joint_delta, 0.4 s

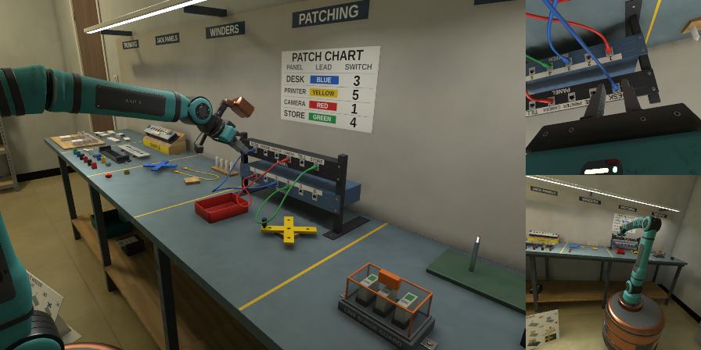R joints 42 -8 109 -3 28 4, 563 -467 1023, 55 -54 -64, 70 71 0, 29. Base. Camera -508 -619 1284, 95 7 -31, 7 -100 0

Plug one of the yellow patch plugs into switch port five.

R472456515601536357500 B500500500
